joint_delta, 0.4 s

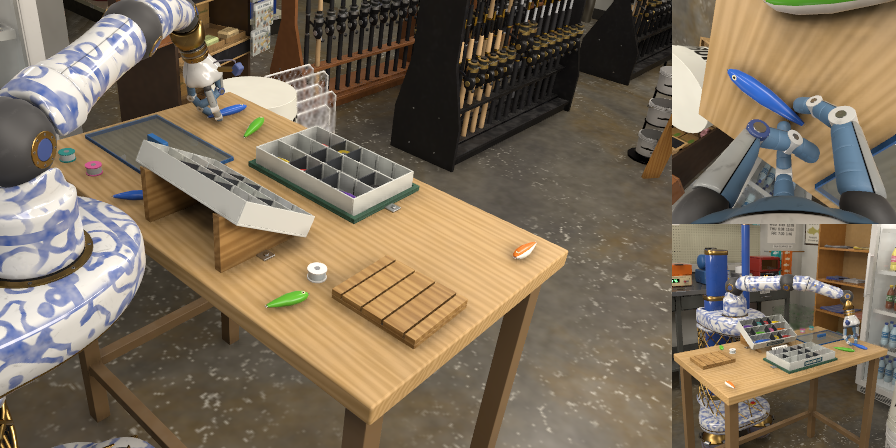R joints -27 76 30 34 -46 60 -129, 675 382 20, 34 0 -94, -94 1 -34, 31, tips 0 29 102, 19 10 147, -18 10 147. Torso joints 503. Base. Camera -226 -801 647, 64 56 -53, 68 -73 6

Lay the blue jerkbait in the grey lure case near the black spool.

R500500500500500500500486t500500499i490495498m510495499 B500500500
